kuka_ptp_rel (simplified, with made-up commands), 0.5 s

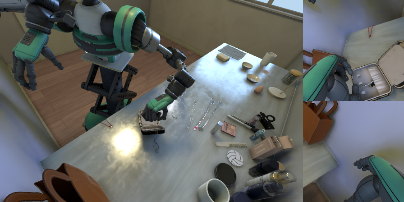R joints 111 14 -77 108 -111 103 -91, 424 74 290, 0 0 -100, 100 0 0, 96, tips 15 -12 123, 21 106 124, 4 106 125, -13 107 122, -28 104 102. L joints -39 39 62 127 93 -74 -75, 326 452 116, 38 20 -90, -54 84 -4, 14, tips 17 -26 107, 17 -67 107, 7 -43 75, -10 -40 66, -21 -39 59. Torso joints 233. Camera 656 506 621, -65 -16 -75, -36 93 11

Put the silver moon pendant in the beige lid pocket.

R: PTP_REL {A1 0.01, A2 0.02, A3 0.02, A4 0.06, A5 0.01, A6 0.02, A7 0.03}
L: PTP_REL {A1 2.95, A2 16.79, A3 -3.24, A4 -7.04, A5 8.25, A6 -10.29, A7 -2.71}
L: GRIP(14.6)
